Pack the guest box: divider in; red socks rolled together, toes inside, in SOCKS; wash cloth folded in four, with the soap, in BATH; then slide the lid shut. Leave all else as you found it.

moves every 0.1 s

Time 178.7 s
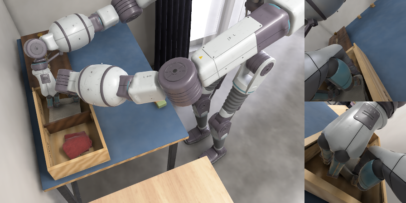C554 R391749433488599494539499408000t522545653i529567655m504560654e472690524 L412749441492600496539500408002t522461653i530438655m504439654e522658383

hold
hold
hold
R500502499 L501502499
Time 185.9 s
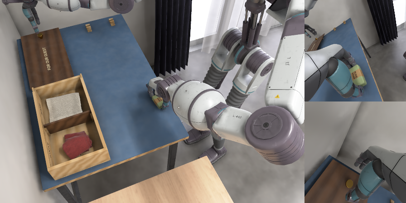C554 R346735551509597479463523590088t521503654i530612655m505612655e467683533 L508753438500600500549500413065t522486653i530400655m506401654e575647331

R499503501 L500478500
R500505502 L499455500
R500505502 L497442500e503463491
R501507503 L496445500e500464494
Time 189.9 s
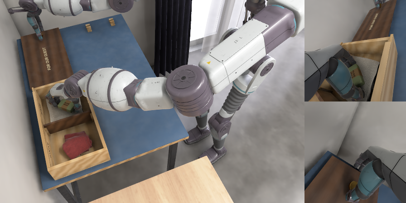C554 R346749553509597479464523590079t521503654i530604655m505602655e467682535 L405748427494600497592505461086t521494653i530388655m505388655e528653371

Ri500496500m500495500 Lm501500500
Rt501498500i500496500m500495500 Lm500502500
Ri500495500m500495500 Lt500495500i500502500m500502500
Rt500498500i500495500m500495500 Lt500485500i500508500m500504499
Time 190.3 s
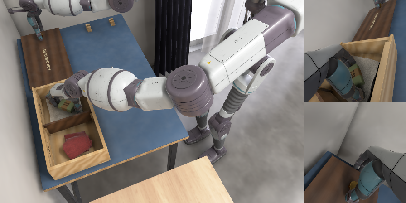C554 R346749553509597479464523590075t522501654i530599655m506596655e467682535 L405748427494600497592505461086t521495653i530388655m506389655e528653371

Ri500495500m500494500 Lt501477499i500513500m500506499
Rt500498500i500495500m500500499 Lt501480499i500512500m500507499
Rt500498500i500494500 Lt501489499i500508500m500507500
Ri500494500m500502500 Lt500497500i500505500
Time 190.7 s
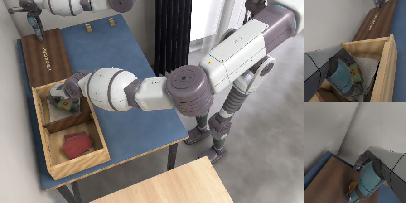C554 R346749553509597479463523590075t521499654i530593655m505595654e467682535 L406748427494600497592505461066t522482653i530395655m506394654e528653371

Ri500499500m500500501 Lt500503500i500501500m500502501
Rt500506501i500496499m500497500
Rt501517501i500490498m500494499
Rt501528500i500484496m501491497
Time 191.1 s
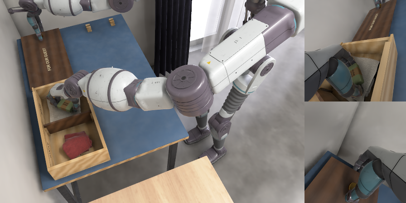C554 R346749553509597479464523590070t521501654i530591655m506593654e467682535 L405748427493600497592505461069t522484653i530396655m506395655e528653371

Rt501528500i500483496m501492498
Rt501527499i500480495m500491498
Rt500526499m500491498
hold
L500498500
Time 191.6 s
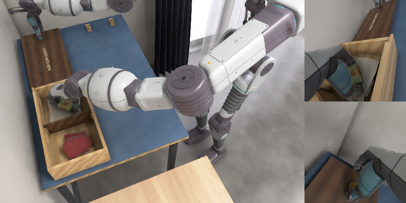C554 R346749553508598479464522590066t522504654i530590654m506591654e467683535 L405748427493600497592505461069t522485653i530396655m506395655e528653371

L500485500
L500471500
L499462499e500477489
L501463500t500497500i500502500m500502500e500476490
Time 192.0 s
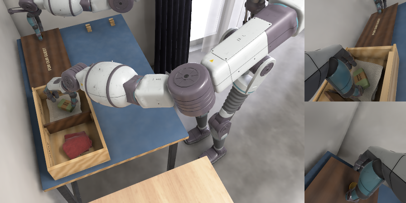C554 R346749553508598480464522590066t521504654i530590654m506591654e467683534 L405736427493600497592505461068t522485653i530396655m506396655e528648368

L501464498500500499500t500489499i500507499m500504499e501478490
L502465494501501497500t500499500i500501500m500501500e502480490
L503468489504503492500t500498500i500502500m500504500
R500499500 L503470486506504488500t500498500i500504500m500506500
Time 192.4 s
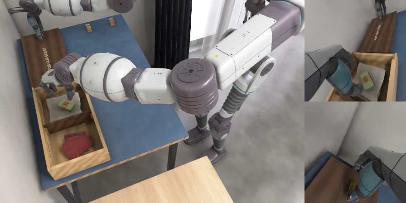C554 R346749553508598480464522590066t521504654i530590654m506591654e467683534 L407724425498600499592502460061t522480653i530399655m506398654e529640364

R500491500 L504472484507505485500t500493500i500509500m500510500
R501481499 L505474483507506485500t500490500i500511500m500511500
R503475497 L506473482507506485500t500491500i500511500m500511500
R506475495 L507475483507505485500t500492500i500511500m500511500
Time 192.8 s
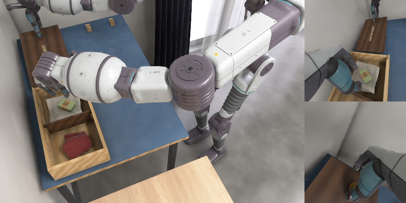C554 R346742552508598480463521591066t521504654i530590654m506591654e468685534 L410711418521597509586486451037t522470653i530412654m506413654e527638365

R510475492499499499500 L505484490504503490500t500492500i500511500m500511500
R512476490 L502495496t500493500i500505500m500505500
R513477488 Lt500498500i500505500m500504500
R513478488 Lt500498500i500502500
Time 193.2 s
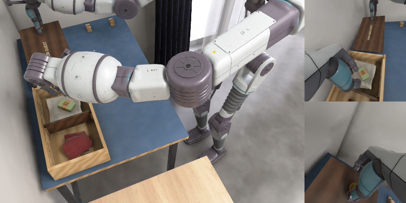C554 R351732548507598481462520590066t521504654i530590654m506591654e472690532 L411708416527596511584482449023t522464653i530421655m506421655e525637367

R510484488497499498500 L500500500500500500500t500497499i500504499m500502499
R507492490 Lt501485496i500510497m500506498
R504497492 L500501500t499500500i500500501m499500500
R502499494498500499500 Lt500497500i500502500m500501500
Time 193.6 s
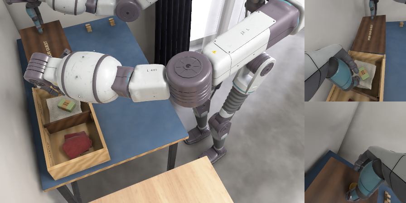C554 R354729544508598480462521590066t521504654i530590654m506591654e474692530 L411708416527596511584482449012t522457651i530426654m506424654e525637368

Lt499507502i500495501m500497501
Li500497500
hold
R500499500497500499500
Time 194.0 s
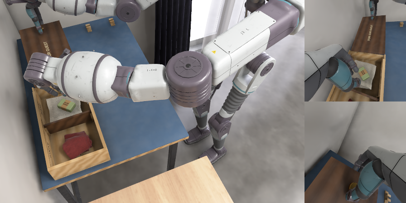C554 R354730544508598480462521590066t521504654i530590654m506591654e474693530 L411708416527596511584482449019t521462653i530422654m506422654e525637368

hold
Rt502526499i499481496
hold
R501499500498500498500
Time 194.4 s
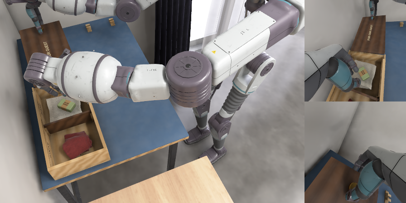C554 R354730543508598480462522590066t522504654i530590654m506591654e474693530 L411708416527596511584482449020t521462653i530422654m506422654e525637368

R500499499
R499499498
R499500497
R500502498
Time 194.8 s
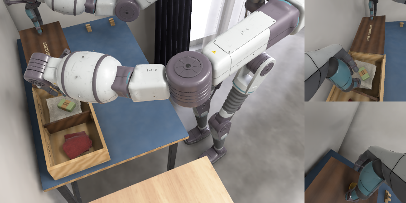C554 R354730543509597480462522590066t522504654i530590654m506591654e473692530 L411708416527596511584482449020t521462653i530422654m506422654e525637368

R501504498
R502504499
R502503497
R502501496498500500500
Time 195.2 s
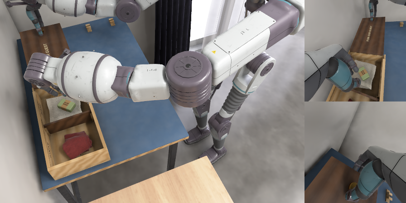C554 R354732542509597479462523590066t522504654i530590654m506591654e474692529 L411708416527596511584482449020t521462653i530422654m506422654e525637368

R502499494
R503498493
R503497494
hold
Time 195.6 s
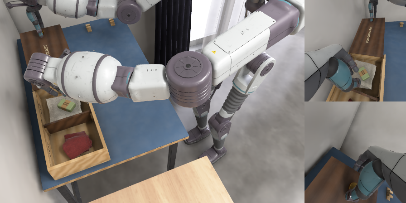C554 R355732539509597479462523590066t522504654i530590654m506591654e475694528 L411708416527596511584482449020t521462653i530422654m506422654e525637368

hold
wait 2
R500499500
R501498500
hold
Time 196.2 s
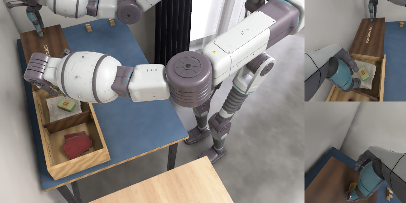C554 R355732539509597479462523590066t522504654i530590654m506591654e475694528 L411708416527596511584482449020t521462653i530422654m506422654e525637368

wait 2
R501499502
R502499504
R502499506498501499500t500525500
R502499506
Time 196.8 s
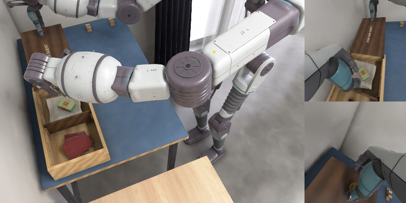C554 R356731540509597479462523590066t522504654i530590654m506591654e475694529 L411708416527596511584482449020t521462653i530422654m506422654e525637368

R502499505499501499500
R502499505
R502499505498501499500
R502498506
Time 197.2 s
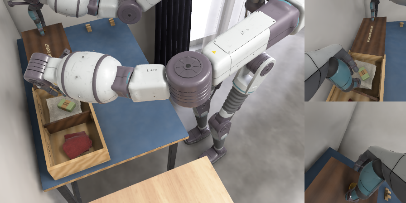C554 R357732542509597479463522590066t522504654i530590654m506591654e475695529 L411708416527596511584482449020t521462653i530422654m506422654e525637368

R502498506
R502499505
R502499503
hold
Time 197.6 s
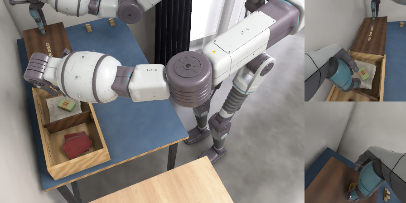C554 R357732544509597479464523591066t522504654i530590654m506591654e476695530 L411708416527596511584482449020t521462653i530422654m506422654e525637368

R500498500
hold
Rt499526499m500492498
hold
R501499498
R502499495
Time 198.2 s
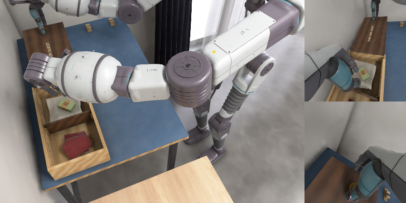C554 R358732544508597479464523591066t522504654i530590654m506591654e476695530 L411708416527596511584482449020t521462653i530422654m506422654e525637368

R503500492498500499500
R503500491
R504500490
R505500490
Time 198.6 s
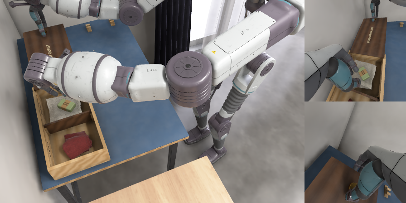C554 R359732540509597479464523591066t522504654i530590654m506591654e477696529 L411708416527596511584482449020t521462653i530422654m506422654e525637368

R505501489
R505500488497500499500
R506500486
R507499485498499499500
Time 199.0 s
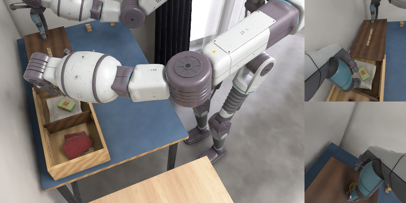C554 R361732536509597478465524591066t522504654i530590655m506591654e479698526 L411708416527596511584482449020t521462653i530422654m506422654e525637368

R505499488
R502498494
hold
R501499500
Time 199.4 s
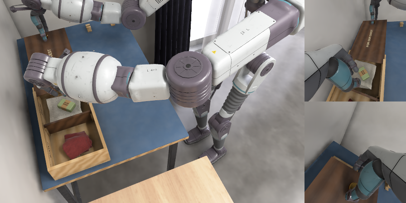C554 R362732533509597478464524590066t522504654i530590655m505591654e479699524 L411708416527596511584482449020t521462653i530422654m506422654e525637368

hold
L503501494501500501500t500498500i500501500m500502500
L512504475504500505500t500496500i500504500m500504500e522506475
Rt498526499 L521508456507499509500m500504500e539513459
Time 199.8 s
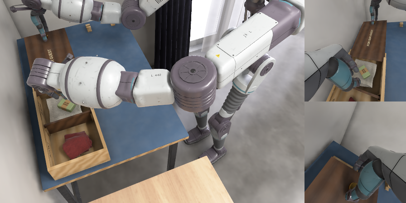C554 R362733533509597478464524590066t522504654i530590655m505591654e480699524 L413709410523596514585487449015t521460653i530424654m506424654e528638364

L526509445509499510500t500497500i500504500m500505500e548520455
L527510445509499510500t500497500i500504500m500504500e548524461
L526511447508499510500i500504500m500504500e547526467
L524510449508499510500t500497500e546525473
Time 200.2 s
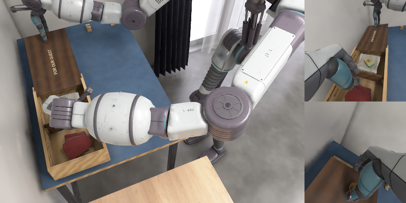C554 R362732532509597478464524590066t522504654i530590655m505591654e480699524 L423713388508596525586506450007t522456653i530429654m506429654e548647347

L524510449508500510500i500502499e543525478
L525512448509500510500t500502500i500499500e540526483
L526512447509499510500t500499500i500500501e538526487
L525511447509499510500t501492498i500505499m500503499e534525491
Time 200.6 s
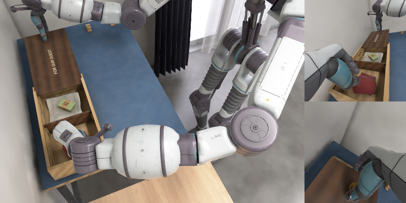C554 R362732533509597478464524590066t522504654i530590655m505591654e480699524 L433717367494593536584525452006t522456653i530429655m506430654e565657339

L525512448508500510500t502482494i500512495m500506497e529525496
L523518452508500509500t500501501i500499500m500499501e522525500
Rt497525499m501492498 L518526462506499508500t499505502i500496501m500497501e512524506
R501499496 L512537475504500505500e501523512
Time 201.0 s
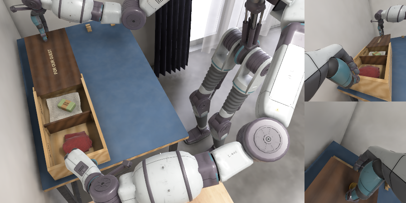C554 R362732532509597478464524590066t522504654i530590655m506591654e480699524 L440723350483588545581539455000t522452652i530431654m506431654e575667339

R507499483 L506545490502500502500i500499501e491522516
R513501471497500499500 L501545500e487520517
R515499464 L496534509e489514514
R515498463500500500500t498517500i500488498m500495499 L495520510
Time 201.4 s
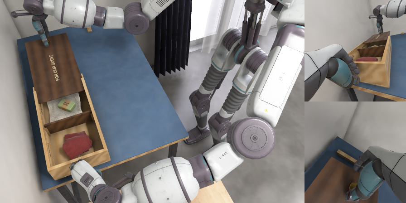C554 R367733521508597478465524591066t521504654i530590655m506591654e483702519 L440741349481586547580541456004t521454653i530430655m506430654e571675345

R517499460t500504501i500497500m500499500 L498510508
R518500457t500499500i500501500m500501500
R519500456
R519500455498499499500t500499500
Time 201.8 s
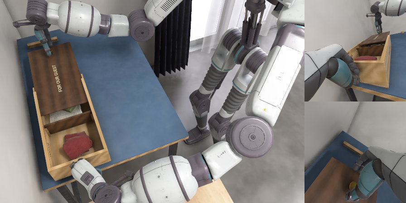C554 R374732504508597478465523591069t521503654i530593655m506594654e488705510 L440742351481587546580541456003t521454653i530431655m506430654e570676346

R519502455t500498500i500499500m500500499 L500501500i500499500
R519502455t500496500i500502500m500503500e511504479
R518501455t500492500i500510500m500510500 Li500498500
R518501456i500514499m500515500
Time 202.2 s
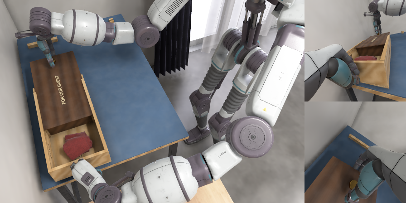C554 R381732486508597478465524591084t521497654i530601655m506602654e493707501 L441742350481587546580541456002t521454653i529433654m506430654e570676346

R518501457t500497500i500516499m500518500 Li500496501
R518501457i500514499m500514500 Li501494501
R517502457t500502500m500508500 Li501493502
R517502457t500502499m500501500e508499481
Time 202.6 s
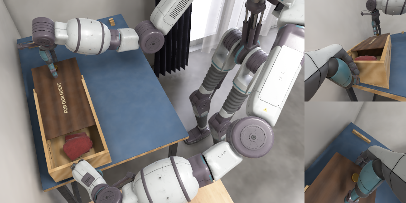C554 R388731469508597479465523591104t521496654i530621653m506621653e497707491 L441743350481586546580541457002t521454653i530433653m506430654e570676346

R517502458t500503499i500496500m500496500e504500490 Li501492503
R516501461t500503499i500494501m500494501e502499494
R513501468i500493501m500493501e500498497 Li501492502
R511500474t500502500i500493501m499492501e499498498
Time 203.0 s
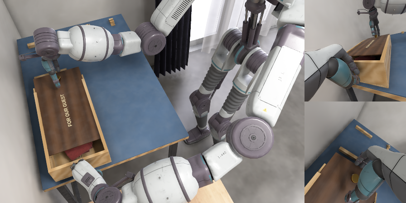C554 R395730454508597478465523591097t522500653i530616654m506618654e498706488 L441743350481587546580541456003t521454653i530432654m506430654e570676346

R509502479t500503500i500493501m499491501e500498496 Li500492502
R508503481i500494501m499491501e501499494
R507504482t500503500m500490501e502499494 Li500492502
R507504484t500503500i500498501m500491501e502499494
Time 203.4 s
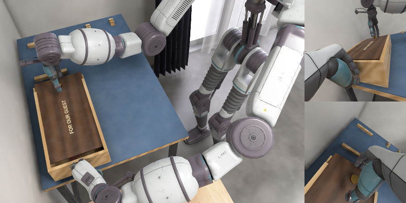C554 R398730447509597478464523591088t522503653i530610655m505613654e498706487 L441743350481587546580541456004t521454653i530430654m506430654e570676346

R504503490i499500500m500491501 Li501492502
Ri500501500
Ri500502499
Li500494502
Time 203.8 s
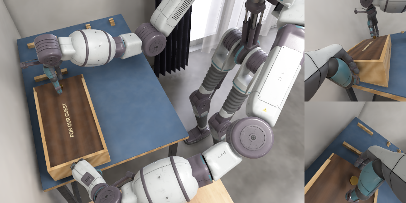C554 R398730445509597478465524590085t522505653i530611655m505609655e499705486 L441743350481587546580541456005t521454653i530428655m506430654e570676346

Ri500501500m501496499
Li500495502
Rm501498499 Li500496502
hold
Rm500499500 Li501497501
R501502498
